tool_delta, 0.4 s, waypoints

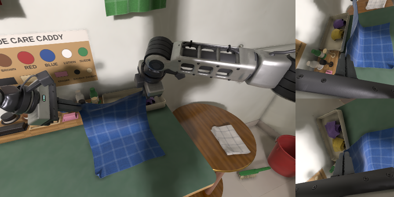R -10 295 431, -17 85 50, 28 53 -80, 2. L -229 298 350, 48 66 58, 28 51 -81, 2. Base. Head -10 37. Camera 1264, 0 60 80, 100 0 0

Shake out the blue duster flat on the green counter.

R499490547500500500501 L470489535501500501501 E500500
